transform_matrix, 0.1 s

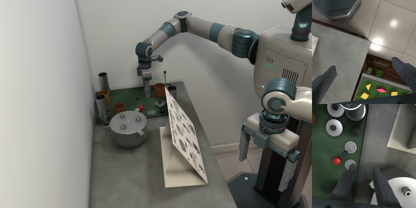R 408 -586 183, 1 0 -100, 44 90 1, 40. L 547 250 398, 0 0 -100, 0 100 0, 128. Base. Camera 1094 558 1050, -44 -69 -58, -82 57 -5
right matrix: -0.900 0.437 0.015 0.408 0.437 0.900 -0.001 -0.586 -0.014 0.005 -1.000 0.183; gripper: 0.040
left matrix: -1.000 -0.001 -0.003 0.547 -0.001 1.000 0.000 0.250 0.003 0.000 -1.000 0.398; gripper: 0.128
base: 0.000 0.000 0.000

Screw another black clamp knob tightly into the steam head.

right matrix: -0.985 0.172 0.001 0.337 0.172 0.985 0.004 -0.591 -0.001 0.004 -1.000 0.178
left matrix: -1.000 0.000 -0.002 0.548 0.000 1.000 0.000 0.250 0.002 0.000 -1.000 0.398
